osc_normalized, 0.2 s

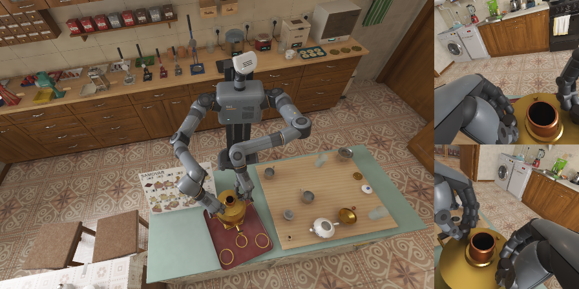R 684 -131 280, -22 25 -94, 74 67 0, 16, tips 17 31 123, 25 64 124, 6 65 124, -13 40 63. L 640 -31 280, 23 -26 -94, -75 -66 0, 18, tips 17 -29 123, 25 -64 125, 6 -63 124, -13 -40 62. Base. Camera 1034 -65 1238, -60 -7 -80, -1 100 -8

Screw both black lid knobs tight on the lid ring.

[-0.006, 0.002, 0.000, -0.007, 0.002, -0.606, 0.96, 0.000, 0.000, 0.000, 0.000, 0.000, 0.000, 0.000, 0.000, 0.000, 0.000, -0.001, -0.008, 0.000, 0.001, 0.002, 0.003, -0.002, -0.610, 0.95, 0.000, -0.018, -0.006, -0.003, 0.006, 0.000, 0.000, 0.006, -0.003, 0.000, 0.000, -0.008, 0.000, 0.000, 0.000]
